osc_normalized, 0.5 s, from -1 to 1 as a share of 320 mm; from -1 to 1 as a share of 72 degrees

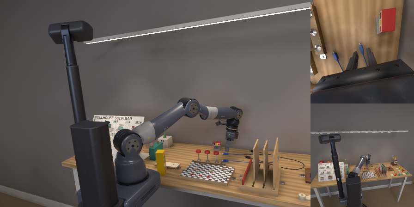R 615 -315 40, -6 23 -97, 98 22 0, 28. Base. Camera -826 -680 618, 85 49 -18, 48 -87 -10

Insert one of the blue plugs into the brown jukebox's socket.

[-0.009, 0.017, -0.072, -0.005, 0.004, 0.000, 0.49, 0.000, 0.000, 0.000]
